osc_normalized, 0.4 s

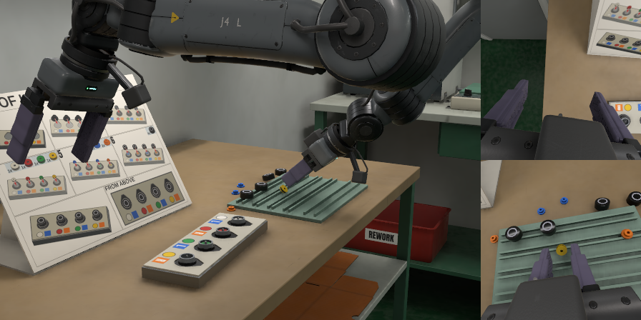R 261 -335 48, 74 -1 -67, 0 -100 2, 30. L 326 294 228, 42 11 -90, -12 -98 -18, 94. Base. Camera -308 916 430, 47 -85 -24, -87 -49 0

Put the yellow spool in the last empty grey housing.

[0.006, -0.001, -0.008, 0.000, 0.000, 0.000, 0.36, 0.000, 0.000, 0.000, 0.000, 0.000, 0.000, -1.00, 0.000, 0.000, 0.000]
